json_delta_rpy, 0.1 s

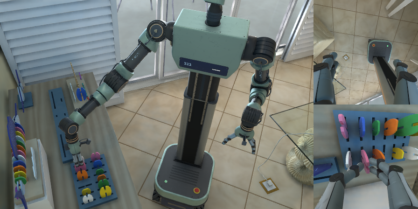R 540 -509 110, 16 13 -98, 76 62 21, 10, tips 0 -12 146, 12 15 147, -12 15 147. L 260 259 220, 0 0 -100, 0 -100 0, 126, tips 0 75 145, 12 -74 147, -12 -74 147. Base. Camera 1197 86 1375, -67 -19 -72, -30 95 3

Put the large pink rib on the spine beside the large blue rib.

{"right": {"grip": 0.00}}
